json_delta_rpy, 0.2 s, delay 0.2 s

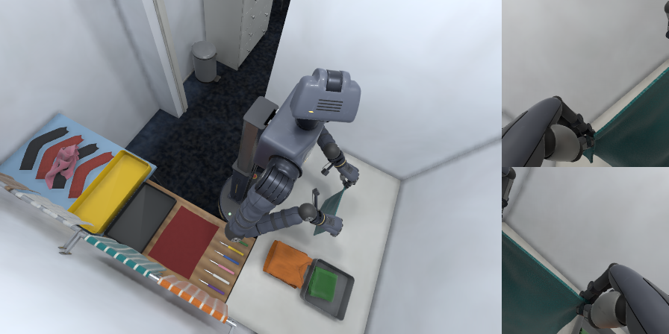R 402 -122 1081, 36 10 -93, 89 25 37, 0, tips 15 43 124, 22 51 126, 6 50 125, -12 47 122, -27 49 109. L 386 99 1084, 37 -3 -93, -93 7 -37, 0, tips 15 -44 124, 23 -53 126, 5 -42 123, -13 -47 122, -28 -49 109. Base. Camera 48 -497 2085, -10 38 -92, 85 51 12

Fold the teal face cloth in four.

{}
